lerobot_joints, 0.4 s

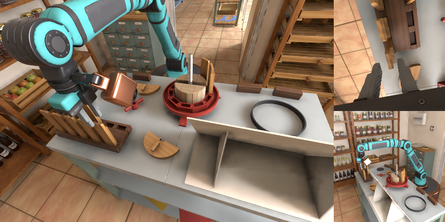R joints 23 27 62 0 91 -89, 855 -340 172, 0 1 -100, -91 41 1, 28. Camera 1179 -123 508, -68 0 -74, 11 99 -10
{"j1.pos": 23.3, "j2.pos": 27.4, "j3.pos": 61.7, "j4.pos": 0.2, "j5.pos": 91.0, "j6.pos": -89.0, "grip.pos": 25}

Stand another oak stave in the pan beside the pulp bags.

{"j1.pos": 23.2, "j2.pos": 27.1, "j3.pos": 64.6, "j4.pos": -0.2, "j5.pos": 88.3, "j6.pos": -88.9, "grip.pos": 25}
